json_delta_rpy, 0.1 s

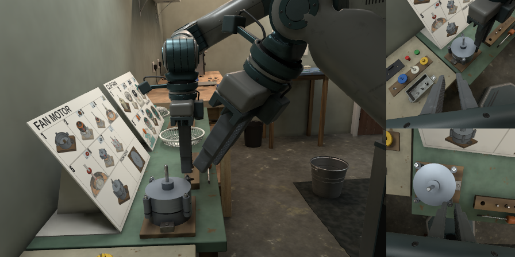R 518 -51 112, 1 1 -100, -23 -97 -1, 17. L 507 149 212, 38 -41 -83, -75 -66 -2, 26. Base. Camera 602 570 403, -16 -94 -30, -98 18 -5

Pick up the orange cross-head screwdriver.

{"right": {"position": {"x": -1.5, "y": -11.8, "z": 10.2}, "rotation": {"roll": 1.2, "pitch": -1.8, "yaw": 3.8}}, "left": {"position": {"x": -4.8, "y": -23.5, "z": -8.2}, "rotation": {"roll": 0.4, "pitch": 0.1, "yaw": -3.6}}}
